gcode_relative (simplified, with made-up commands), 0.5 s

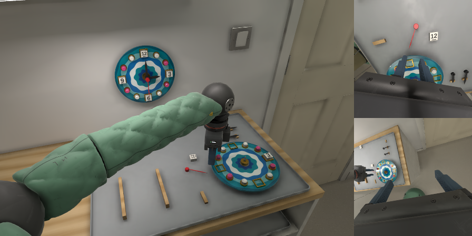R 596 -506 351, 36 10 -93, -17 -97 -17, 110. L 748 -91 72, 0 0 -100, 78 -63 0, 31. Camera 329 244 583, 73 -38 -57, -47 -88 -2

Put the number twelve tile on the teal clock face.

T1 G91 G1 X0.3 Y-0.1 Z-0.2
T2 G91 G1 X67.5 Y20.3 Z-20.9 A-0.2 B0.0 C19.2 S31.5
